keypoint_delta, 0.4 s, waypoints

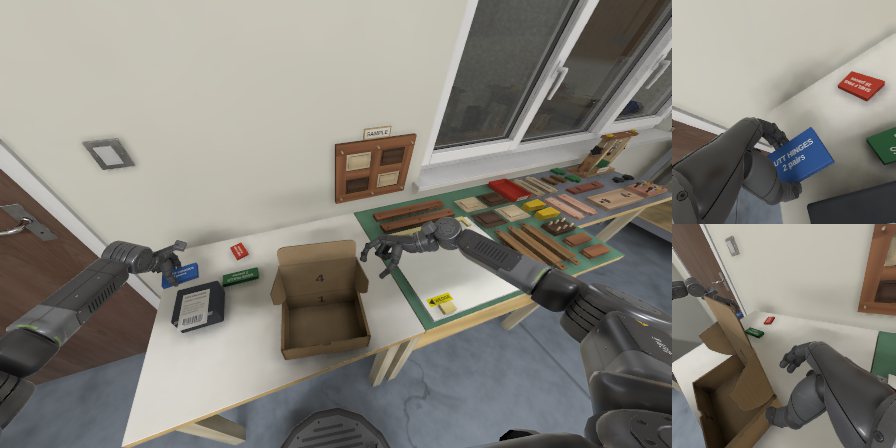R 111 536 407, -59 67 -46, -61 1 79, 61, tips 15 9 124, 24 85 125, 6 85 125, -10 40 66, -21 39 60. L -529 621 435, 2 100 -5, 46 -5 -89, 53, tips 15 -11 124, 24 -79 125, 6 -79 125, -10 -42 57, -22 -41 51. Base. Camera 708, 0 67 74, 100 0 0

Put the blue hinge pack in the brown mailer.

R500500500498500504503500496t500500500m500500500r500500500l500500500 L556460456486504522505497498t501485498i500508499m500507498r499499499l501501501 B500500500
